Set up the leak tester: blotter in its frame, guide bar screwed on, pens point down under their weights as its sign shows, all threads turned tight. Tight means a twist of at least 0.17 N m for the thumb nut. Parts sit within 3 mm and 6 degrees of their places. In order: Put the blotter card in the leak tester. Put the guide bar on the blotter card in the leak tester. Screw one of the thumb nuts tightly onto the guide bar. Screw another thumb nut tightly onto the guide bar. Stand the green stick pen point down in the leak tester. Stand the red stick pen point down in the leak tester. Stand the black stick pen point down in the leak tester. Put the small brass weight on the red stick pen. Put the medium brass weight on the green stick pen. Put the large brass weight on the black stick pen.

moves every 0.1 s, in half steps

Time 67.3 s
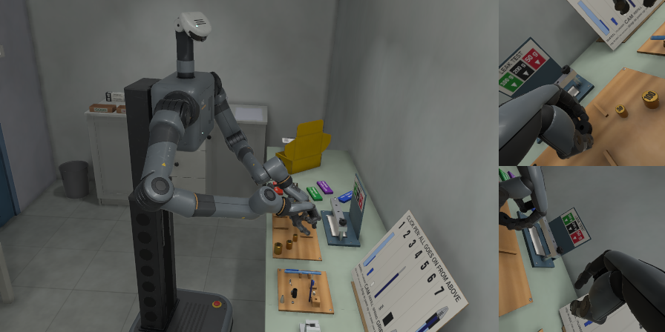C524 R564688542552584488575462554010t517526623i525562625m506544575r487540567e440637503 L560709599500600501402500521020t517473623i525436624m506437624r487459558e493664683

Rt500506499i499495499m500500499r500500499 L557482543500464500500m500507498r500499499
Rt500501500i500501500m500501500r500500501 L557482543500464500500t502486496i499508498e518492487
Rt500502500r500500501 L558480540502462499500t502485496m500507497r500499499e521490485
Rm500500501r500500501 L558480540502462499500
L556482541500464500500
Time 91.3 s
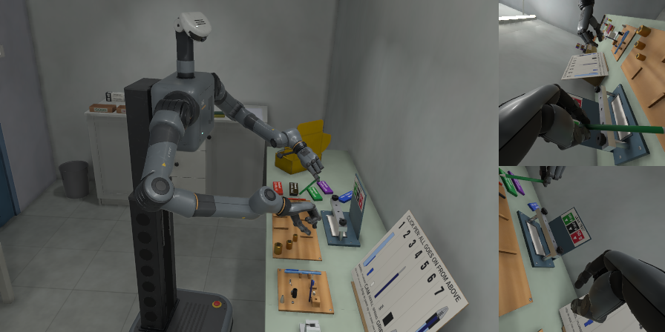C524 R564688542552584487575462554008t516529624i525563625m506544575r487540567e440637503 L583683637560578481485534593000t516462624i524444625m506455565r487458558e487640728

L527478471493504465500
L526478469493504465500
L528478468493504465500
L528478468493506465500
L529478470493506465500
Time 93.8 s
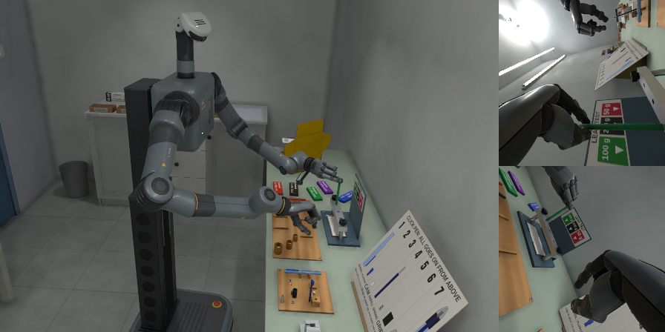C524 R564688542552584487575462554008t516529624i525563625m506544575r487540567e440637503 L601677620592522467519549585000t517462624i524444625m506455565r487458558e492656707

hold
hold
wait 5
L501508502
L501520502502500499500
L501534502
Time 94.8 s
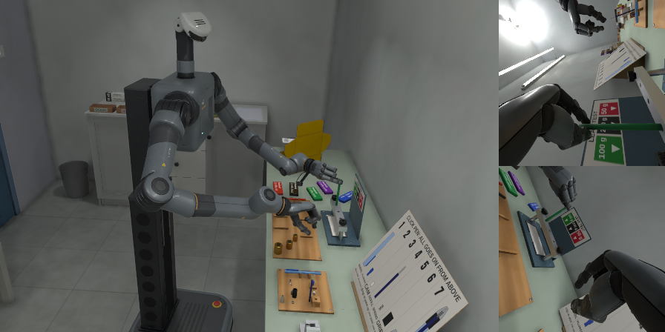C524 R563688542552584487575462554008t516529624i525563625m506544575r487540567e440637503 L602679620592522467519548586000t517462624i524444625m506455565r487458558e492656706

L501544502
L500544500
L500540500
L500530500
L500518500t501495499i499506498
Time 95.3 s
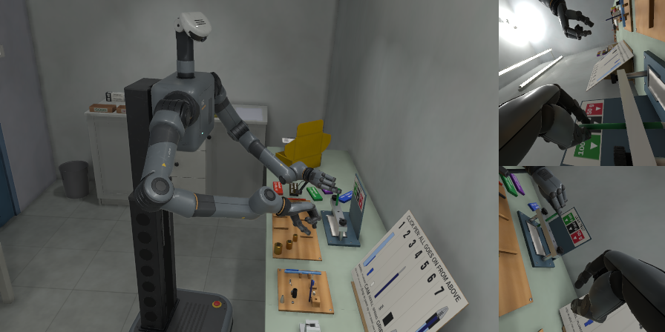C524 R564688542552584487575462554008t516529624i525563625m506544575r487540567e440637503 L602690621592522467519548586000t517462624i524444625m506455565r487458558e494658703

Lt501498499i500502499
L498500501t500501500i500499500
Lt500501500i500499500
Lt500502500i500498500
L500498500t500502500i500498500
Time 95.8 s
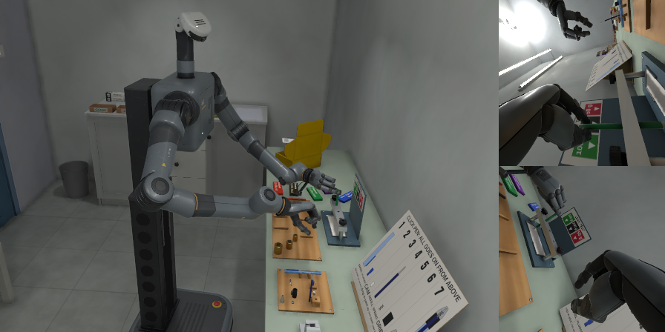C524 R563688542552584487575462554008t516529624i525563625m506544575r487540567e440637503 L602690621592522467519548586000t516464624i524442625m506455565r487458558e493658703

Lt500506500i500495500m500500502r500500501
Lt500505500i500496500m500501505r500501505
Lt500503500i500498500m500500506r500502506
Lm500500506r500501506
Lm500500505r500500504
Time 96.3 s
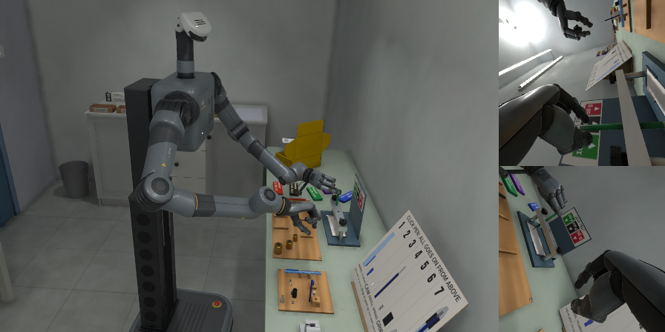C524 R563688542552584487575462554008t516529624i525563625m506544575r487540567e440637503 L602690621592522467519548586006t516469624i525438625m506456571r487460564e493658703

L494494501
L486488504r500500502
L479484512501500502500m500500501
R500498500 L475486517504498507500
L474494520505496516500
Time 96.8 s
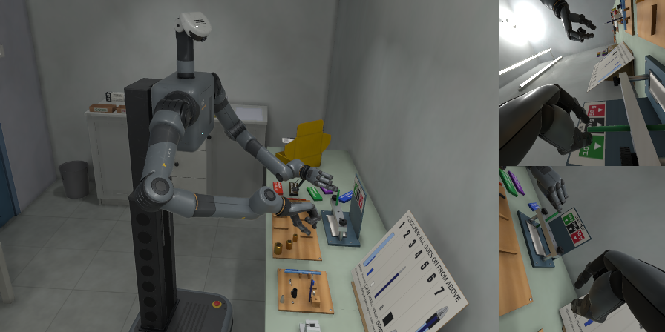C524 R564688542552584487575462554008t516529624i525563625m506544575r487540567e440637503 L598688623592525468517547587006t516469624i525438625m506456575r487460567e489658707

L477502520507496524500
L481510523510494529500
L484516523512492532500
L485518525511492535500
L485516525511494535500
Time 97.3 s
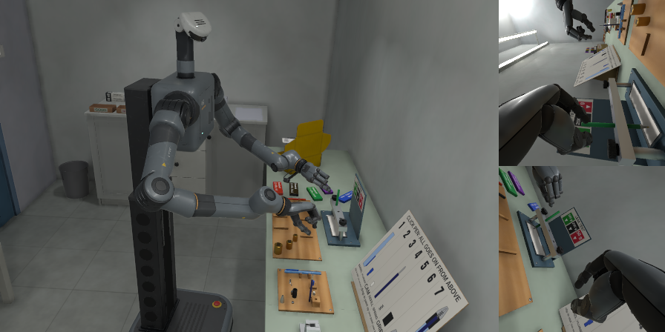C524 R564688542552584487575462554008t516529624i525563625m506544575r487540567e440637503 L592691629583551477500542591006t516469624i525438625m506456575r487460567e483656713

L483516526511494535500
L485518525510492533500e497488515
L486518527510492533500e503490512
R499500498 L485518525511492535500e511484515
L486518524511492535500e518478515
